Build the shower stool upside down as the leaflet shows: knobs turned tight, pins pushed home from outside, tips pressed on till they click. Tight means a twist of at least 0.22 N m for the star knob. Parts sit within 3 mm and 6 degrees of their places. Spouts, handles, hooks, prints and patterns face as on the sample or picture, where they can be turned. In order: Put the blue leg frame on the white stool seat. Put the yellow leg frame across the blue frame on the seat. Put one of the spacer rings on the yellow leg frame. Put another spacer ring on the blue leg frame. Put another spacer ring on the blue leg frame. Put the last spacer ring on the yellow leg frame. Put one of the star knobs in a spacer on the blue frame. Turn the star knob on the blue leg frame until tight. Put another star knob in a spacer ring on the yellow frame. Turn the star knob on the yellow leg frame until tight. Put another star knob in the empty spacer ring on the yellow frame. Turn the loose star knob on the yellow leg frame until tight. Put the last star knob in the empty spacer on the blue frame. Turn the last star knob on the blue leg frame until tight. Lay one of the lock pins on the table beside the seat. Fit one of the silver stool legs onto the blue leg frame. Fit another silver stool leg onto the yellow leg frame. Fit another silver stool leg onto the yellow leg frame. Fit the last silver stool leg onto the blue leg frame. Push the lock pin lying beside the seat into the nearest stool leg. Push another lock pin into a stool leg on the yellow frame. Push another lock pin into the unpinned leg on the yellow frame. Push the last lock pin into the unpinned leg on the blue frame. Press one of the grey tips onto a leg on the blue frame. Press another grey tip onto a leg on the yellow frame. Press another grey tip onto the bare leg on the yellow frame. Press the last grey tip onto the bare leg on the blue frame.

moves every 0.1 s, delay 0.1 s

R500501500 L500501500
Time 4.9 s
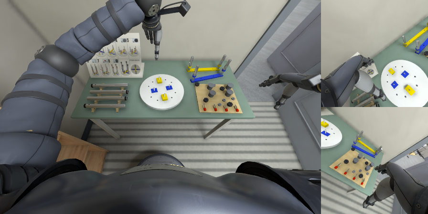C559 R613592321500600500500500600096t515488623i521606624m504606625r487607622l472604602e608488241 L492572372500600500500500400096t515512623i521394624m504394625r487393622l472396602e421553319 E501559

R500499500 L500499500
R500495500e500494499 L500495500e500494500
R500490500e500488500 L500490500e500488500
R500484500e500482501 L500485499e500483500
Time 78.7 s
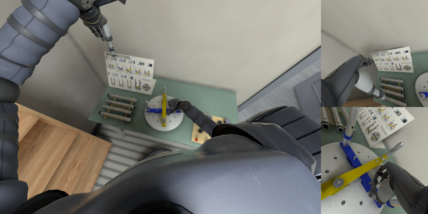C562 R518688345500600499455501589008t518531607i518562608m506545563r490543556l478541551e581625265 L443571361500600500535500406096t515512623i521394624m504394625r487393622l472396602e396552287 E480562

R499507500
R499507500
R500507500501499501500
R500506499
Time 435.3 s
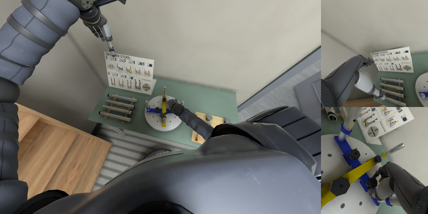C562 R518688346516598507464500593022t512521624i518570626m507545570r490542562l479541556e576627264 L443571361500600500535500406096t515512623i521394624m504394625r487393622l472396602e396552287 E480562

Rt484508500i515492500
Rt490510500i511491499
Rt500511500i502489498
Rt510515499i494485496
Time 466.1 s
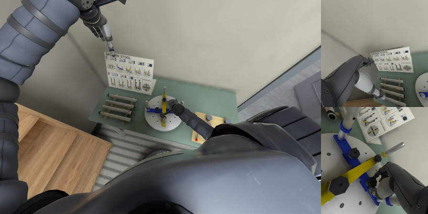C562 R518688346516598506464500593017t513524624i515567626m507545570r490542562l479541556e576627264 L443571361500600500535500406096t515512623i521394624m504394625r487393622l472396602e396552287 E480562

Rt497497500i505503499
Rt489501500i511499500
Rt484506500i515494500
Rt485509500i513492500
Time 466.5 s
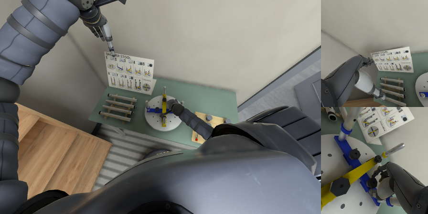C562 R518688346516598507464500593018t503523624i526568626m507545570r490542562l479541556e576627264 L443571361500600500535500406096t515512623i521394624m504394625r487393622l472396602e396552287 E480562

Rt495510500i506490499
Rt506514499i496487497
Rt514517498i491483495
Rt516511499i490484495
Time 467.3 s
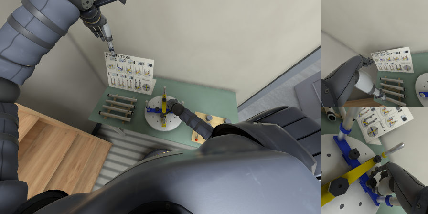C562 R518688346516598507464499593009t503530625i528563626m507545570r490542562l479541556e576627264 L443571361500600500535500406096t515512623i521394624m504394625r487393622l472396602e396552287 E480562

Rt514514495i492483493
Rt514515495
Rt513517495i495482494
Rt512518495
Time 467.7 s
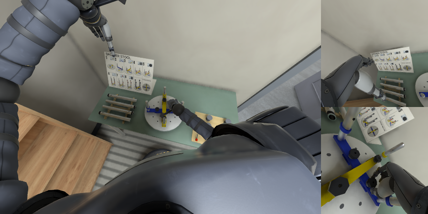C562 R518688346516598507464500593013t509527624i520565626m507545570r490542562l479541556e576627264 L443571361500600500535500406096t515512623i521394624m504394625r487393622l472396602e396552287 E480562

Rt505498500i496501499
Rt504496500i499503500
Rt503494500i500505500
Rt500496500i503503500
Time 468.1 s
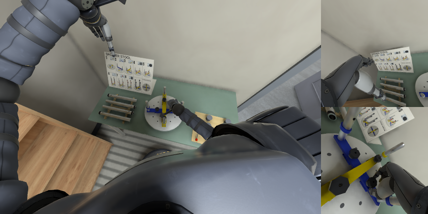C562 R518688346516598506464500593019t513523624i515568626m507545570r490542562l479541556e576627264 L443571361500600500535500406096t515512623i521394624m504394625r487393622l472396602e396552287 E480562

Rt492500500i509501500
Rt485505500i514496500
Rt484508500i515492500
Rt491509500i509491499
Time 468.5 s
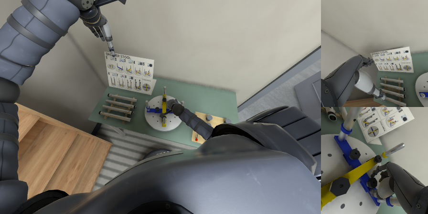C562 R518688346516598507464500593016t500525625i530566626m507545570r490542562l479541556e576627264 L443571361500600500535500406096t515512623i521394624m504394625r487393622l472396602e396552287 E480562

Rt502512500i499489498
Rt511516499i492484496
Rt514517498i489482494
Rt516511499i491485495
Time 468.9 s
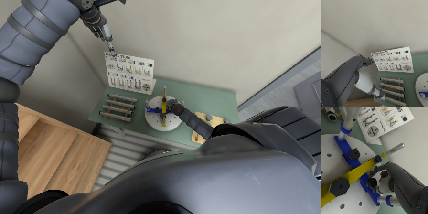C562 R518688346516598507464499593006t499532625i532561626m507545570r490542562l479541556e576627264 L443571361500600500535500406096t515512623i521394624m504394625r487393622l472396602e396552287 E480562

Ri491485494
Rt516512498
Rt515513496i492484493
Rt514515495i491483492
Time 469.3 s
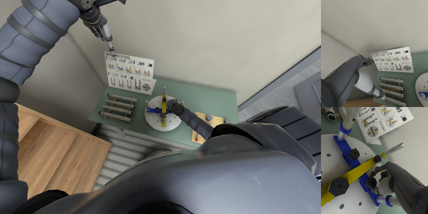C562 R518688346516598507464499593010t505529625i528564626m507545570r490542562l479541556e576627264 L443571361500600500535500406096t515512623i521394624m504394625r487393622l472396602e396552287 E480562

Rt514515495
Rt513516495i493482493
Rt512517495i496482494
Rt511518494
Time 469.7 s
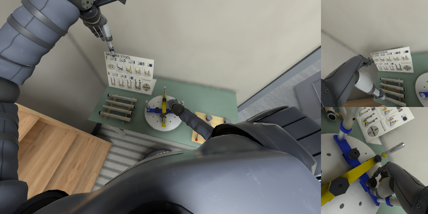C562 R518688346516598506464500593013t511527624i516565625m507545570r490542562l479541556e576627264 L443571361500600500535500406096t515512623i521394624m504394625r487393622l472396602e396552287 E480562

Rt504497500i499502500
Rt502494500i500505500
Rt500494500i501505500
Rt495498500i506502500
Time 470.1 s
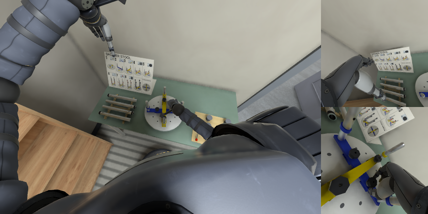C562 R518688346516598506464500593019t514523624i515568625m507545570r490542562l479541556e576627264 L443571361500600500535500406096t515512623i521394624m504394625r487393622l472396602e396552287 E480562

R500501500t488502500i513498500
Rt484507500i516493500
Rt488509500i512492500
Rt497511500i503490499
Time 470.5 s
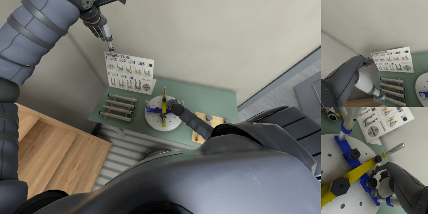C562 R518688346516598507464500593015t500525624i530566626m507545570r490542562l479541556e576627264 L443571361500600500535500406096t515512623i521394624m504394625r487393622l472396602e396552287 E480562

Rt507515499i494486496
Rt513517498i490482494
Rt516511499i491484495
Ri491485495
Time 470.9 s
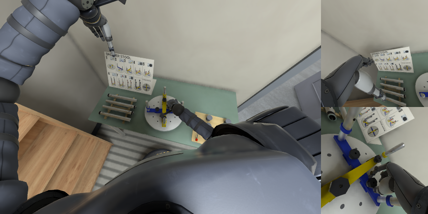C562 R518688346516598507464499593005t500533624i531561626m507545570r490542562l479541556e576627264 L443571361500600500535500406096t515512623i521394624m504394625r487393622l472396602e396552287 E480562

Rt516511498i491484494
Ri491484493
Rt514514496i492483493
Rt514515495i492483492
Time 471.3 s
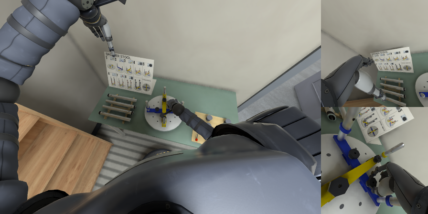C562 R518688346516598507464499593010t505529625i526564626m507545570r490542562l479541556e576627264 L443571361500600500535500406096t515512623i521394624m504394625r487393622l472396602e396552287 E480562

Rt514516495i493483493
Rt513517494i494482493
Rt512517495
Rt505498500i497501500
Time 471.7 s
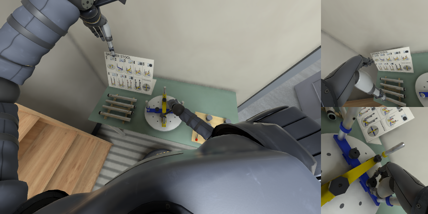C562 R518688346516598507464500593013t510527624i517565625m507545570r490542562l479541556e576627264 L443571361500600500535500406096t515512623i521394624m504394625r487393622l472396602e396552287 E480562

Rt503495500i499504500
Rt503494500i500505500
Rt499496500i504503500
Rt491500500i510500500
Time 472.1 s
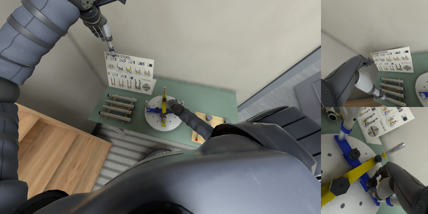C562 R518688346516598506464500593020t514522624i515569625m507545570r490542562l479541556e576627264 L443571361500600500535500406096t515512623i521394624m504394625r487393622l472396602e396552287 E480562

Rt485506500i515495500
Rt484509500i514492500
Rt492510500i507491499
Rt504513500i498488498
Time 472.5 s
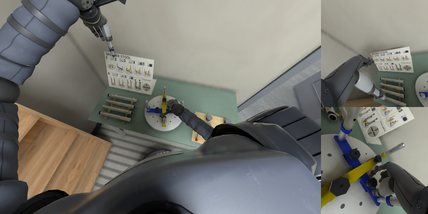C562 R518688346516598507464500593011t496528625i533563625m507545570r490542562l479541556e576627264 L443571361500600500535500406096t515512623i521394624m504394625r487393622l472396602e396552287 E480562

Rt512516498i491483495
Rt514517498i489482494
Rt516511499i491485495
Rt516510499i491485494
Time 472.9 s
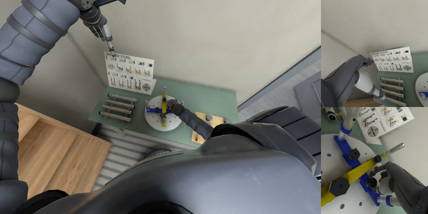C562 R518688346516598507464499593006t500532625i530562626m507545570r490542562l479541556e576627264 L443571361500600500535500406096t515512623i521394624m504394625r487393622l472396602e396552287 E480562

Rt516511498
Rt515513496i492484493
Rt514514495i492483493
Rt514516495
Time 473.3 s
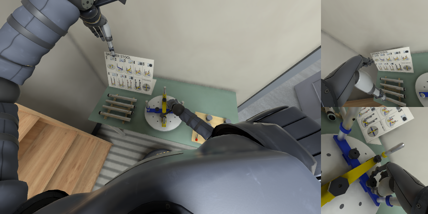C562 R518688346516598507464499593011t506529625i525564626m507545570r490542562l479541556e576627264 L443571361500600500535500406096t515512623i521394624m504394625r487393622l472396602e396552287 E480562

Rt513516495i495482493
Ri497482493
Rt511518494
Rt504496500i498503500
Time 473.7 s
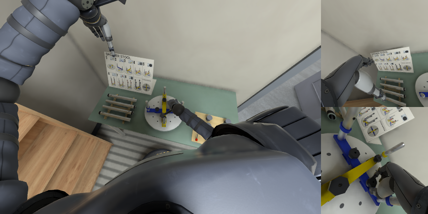C562 R518688346516598506464500593013t512527624i516565625m507545570r490542562l479541556e576627264 L443571361500600500535500406096t515512623i521394624m504394625r487393622l472396602e396552287 E480562

Rt502494500i499506500
Rt500494500i502505500
Rt493498500i507502500
Rt487503500i514497500
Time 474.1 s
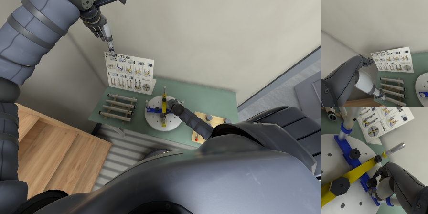C562 R518688346516598507464500593021t512521624i518570625m507545570r490542562l479541556e576627264 L443571361500600500535500406096t515512623i521394624m504394625r487393622l472396602e396552287 E480562

Rt484508500i515492500
Rt489509500i510491499
Rt499512500i501489499
Rt509515499i493485496
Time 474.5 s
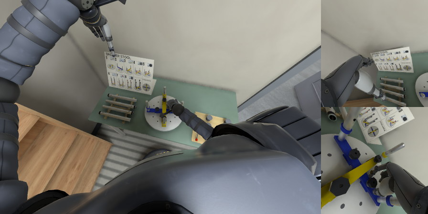C562 R518688346516598507464500593008t497530624i533562625m507545570r490542562l479541556e576627264 L443571361500600500535500406096t515512623i521394624m504394625r487393622l472396602e396552287 E480562

Rt514517498i490482494
Rt516511499i491485494
hold
Rt516510498i491485494
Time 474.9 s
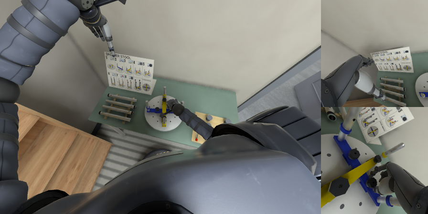C562 R518688346516598507464499593006t500532625i530562626m507545570r490542562l479541556e576627264 L443571361500600500535500406096t515512623i521394624m504394625r487393622l472396602e396552287 E480562

Rt515512497
Rt515513496i492484493
Rt514514495i493483493
Rt514516495i493483493
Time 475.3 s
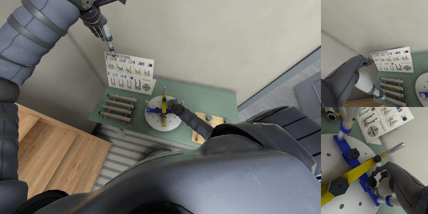C562 R518688346516598507464500593011t507529624i524565626m507545570r490542562l479541556e576627264 L443571361500600500535500406096t515512623i521394624m504394625r487393622l472396602e396552287 E480562

hold
Rt512517495i497482494
Rt505497500i497502500
Rt504494500i498505500
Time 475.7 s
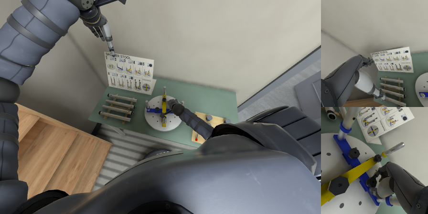C562 R518688346517598506464500593013t511527624i516565625m507545570r490542562l479541556e576627264 L443571361500600500535500406096t515512623i521394624m504394625r487393622l472396602e396552287 E480562

Rt503494500i500505500
Rt497497500i505503500
Rt489501500i511499500
Rt484506500i515494500
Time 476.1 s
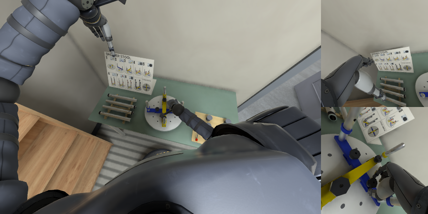C562 R518688346516598507464500593021t509521624i521570626m507545570r490542562l479541556e576627264 L443571361500600500535500406096t515512623i521394624m504394625r487393622l472396602e396552287 E480562

Rt486509500i513492500
Rt494510500i505490499
Rt506514499i496487497
Rt513517498i490483494
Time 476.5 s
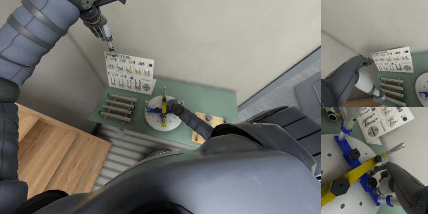C562 R518688346516598507464500593007t498531625i532561625m507545570r490542562l479541556e576627264 L443571361500600500535500406096t515512623i521394624m504394625r487393622l472396602e396552287 E480562

Rt516511499
hold
Rt515511498i492485494
Rt515512498i492484494
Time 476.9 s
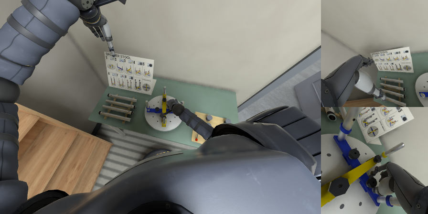C562 R518688346516598507464499593008t502530625i529562626m507545570r490542562l479541556e576627264 L443571361500600500535500406096t515512623i521394624m504394625r487393622l472396602e396552287 E480562

Rt515513496i492484493
Rt514514496i492483493
Rt514515495i493483493
R499501499t514516495i494483493
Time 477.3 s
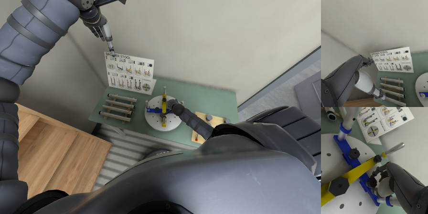C562 R518688346516598507464500593011t507528624i521565626m507545570r490542562l479541556e576627264 L443571361500600500535500406096t515512623i521394624m504394625r487393622l472396602e396552287 E480562

hold
Rt506498500i496501500
Rt505495500i498504500
Rt505494500i499506500
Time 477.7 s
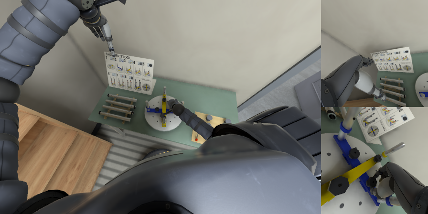C562 R518688346516598507464500593016t511525624i515566625m507545570r490542562l479541556e576627264 L443571361500600500535500406096t515512623i521394624m504394625r487393622l472396602e396552287 E480562

Rt501496500i503504500
Rt493500500i509501500
Rt486505500i514496500
Rt484508500i514492500
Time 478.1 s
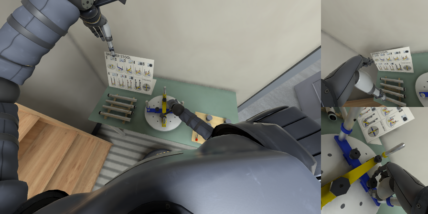C562 R518688346516598507464500593021t509521624i521570625m507545570r490542562l479541556e576627264 L443571361500600500535500406096t515512623i521394624m504394625r487393622l472396602e396552287 E480562

Rt491509500i509491500
Rt502512500i500489498
Rt511516499i492484496
Rt514517498i490482494
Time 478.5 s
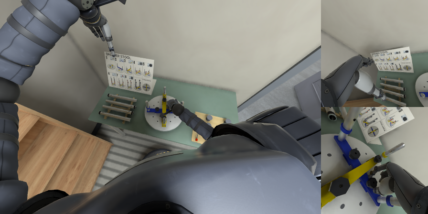C562 R518688346516598507464500593006t499532625i532561625m507545570r490542562l479541556e576627264 L443571361500600500535500406096t515512623i521394624m504394625r487393622l472396602e396552287 E480562

Rt515511499i491485495
hold
Rt515511498i491485494
Rt515513497i491485493
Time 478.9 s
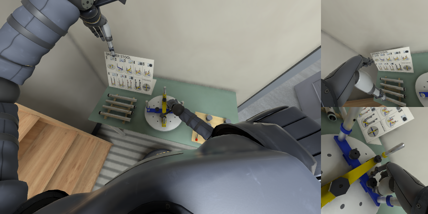C562 R518688346516599507464499593008t501530625i529561626m507545570r490542562l479541556e576627264 L443571361500600500535500406096t515512623i521394624m504394625r487393622l472396602e396552287 E480562

Rt516514496i491485493
Rt517515495
Rt517516495i494483493
Rt516517495
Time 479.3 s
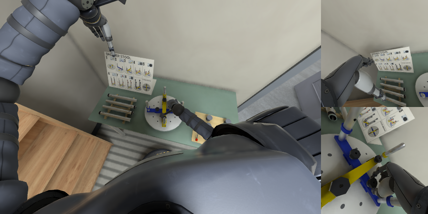C562 R518689346516598507464500593012t505528624i521564626m507545570r490542562l479541556e576627264 L443571361500600500535500406096t515512623i521394624m504394625r487393622l472396602e396552287 E480562

Ri497483494
Rt509514497i499487496
Rt508503499i499497498
Rt508494501i499505500
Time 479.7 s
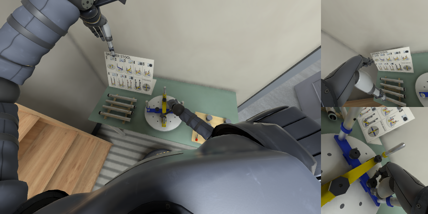C562 R518689346516598507464500593014t507527624i516565625m507545570r490542562l479541556e576627264 L443571361500600500535500406096t515512623i521394624m504394625r487393622l472396602e396552287 E480562

Ri499505500
hold
hold
hold
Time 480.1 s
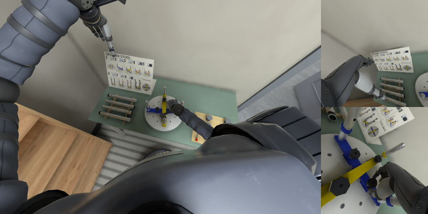C562 R518688346516598507464500593021t515521625i515570625m507545570r490542562l479541556e576627264 L443571361500600500535500406096t515512623i521394624m504394625r487393622l472396602e396552287 E480562

hold
Ri500501500m500500502r500499501
Rt500501500i500502500r500500502l500499503
Rr500500502
R500501499t500507500i500496500m499499503r500499503
R500500498
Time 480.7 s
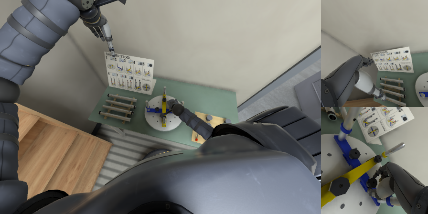C562 R518688346516598507464500593022t515522625i515572625m507545571r490542564l479540559e576627264 L443571361500600500535500406096t515512623i521394624m504394625r487393622l472396602e396552287 E480562

R500499497500502500500t500503500
R500499499500509500500t501502499i500499500m500500501
R499500500500516500500t502518495i502483495m500500499r500500499l500500499
R499501500500520500500t504536485i505465485m500500497r500500497l500500497
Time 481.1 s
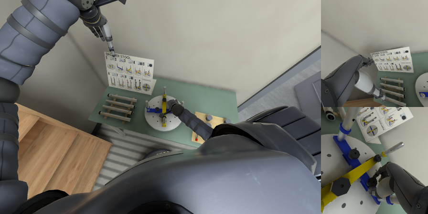C562 R518688345516599505473500596016t515525625i515570626m506543574r490540566l479540559e571629261 L443571361500600500535500406096t515512623i521394624m504394625r487393622l472396602e396552287 E480562

R499501500500521500500t508550472i509452471e474506494
R499500500500522500500m500500497r500500497l501501497e482504503
R498500500500522500500m500500497r500500497l501501498e489502512
R497499501500521500500t511545474m500500497l501501498e492501517
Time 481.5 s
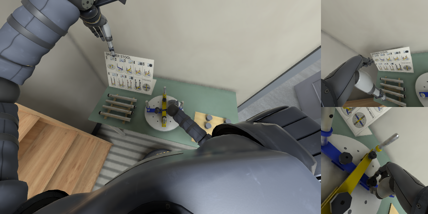C562 R518688345517599499504500600010t511531623i516567624m506543570r490540563l479540556e563631262 L443571361500600500535500406096t515512623i521394624m504394625r487393622l472396602e396552287 E480562

R497499502500520500500m500500497r500500497l500500498e492500518
R497499502500519500500e491500517
R498498501500515500500t516545474i508455474m500500497r500501497l500500498e492500514
R498498501500508500500
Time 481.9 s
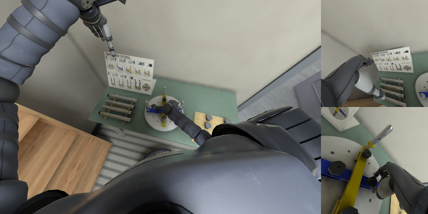C562 R518689345516599495531500595008t506532622i517566624m506544567r490540559l479540554e560631267 L443571361500600500535500406096t515512623i521394624m504394625r487393622l472396602e396552287 E480562

R498498501500503500500t519544474m501500497r500501498l500501498
hold
Rt520544474m500501498r499501498
R497498501t513529488i504470488m500501500r500501499
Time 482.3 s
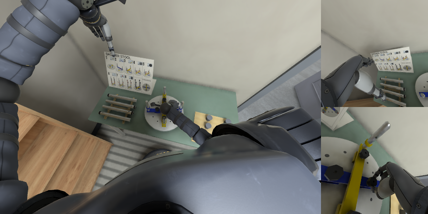C562 R518688345516598494536499593008t507532622i517566624m507544564r490541557l478541552e560631268 L443571361500600500535500406096t515512623i521394624m504394625r487393622l472396602e396552287 E480562

Rt502505499i501494499m500500501r500500501
Rt499499500i500501500l500500501
Rt500499500i501503500
Rt501498500i500503500
